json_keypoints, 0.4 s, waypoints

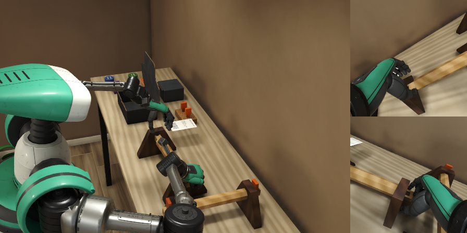R 507 27 85, 1 38 -93, 100 -2 0, 34, tips 15 13 125, 15 80 126, 6 44 75, -10 40 66, -21 39 60. L 513 297 155, -1 -8 -100, -100 0 1, 52, tips 15 -13 124, 21 -80 125, 4 -80 125, -12 -81 121, -27 -83 109. Base. Camera 18 -983 1022, 34 79 -51, 92 -40 0
{"right": {"points": [506.1, -18.4, 195.9, 480.0, 27.0, 84.6, 533.6, 26.1, 84.6], "thumb": [15.1, 13.3, 124.6], "index": [15.2, 80.2, 125.6], "middle": [6.0, 43.6, 74.7], "ring": [-9.9, 39.9, 66.2], "little": [-21.0, 38.7, 59.6]}, "left": {"points": [514.2, 306.8, 274.2, 477.4, 297.1, 154.9, 549.1, 297.4, 154.3], "thumb": [15.3, -13.4, 124.2], "index": [21.4, -80.1, 125.4], "middle": [4.4, -80.2, 124.9], "ring": [-12.5, -80.8, 121.2], "little": [-26.9, -82.6, 109.2]}, "base": [0.0, 0.0, 0.000]}

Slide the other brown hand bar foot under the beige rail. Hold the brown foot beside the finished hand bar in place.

{"right": {"points": [506.2, -17.9, 195.8, 480.3, 27.5, 84.6, 533.5, 26.6, 84.6], "thumb": [15.3, 13.7, 124.6], "index": [15.2, 79.8, 125.5], "middle": [6.0, 43.6, 74.5], "ring": [-10.0, 40.5, 65.8], "little": [-20.7, 38.6, 59.6]}, "left": {"points": [514.3, 416.0, 259.0, 479.0, 374.0, 146.4, 550.8, 377.2, 145.6], "thumb": [15.2, -13.5, 124.2], "index": [21.6, -80.9, 125.3], "ring": [-12.5, -80.2, 121.2], "little": [-27.0, -82.7, 109.2]}, "base": [-0.1, 0.1, 0.000]}
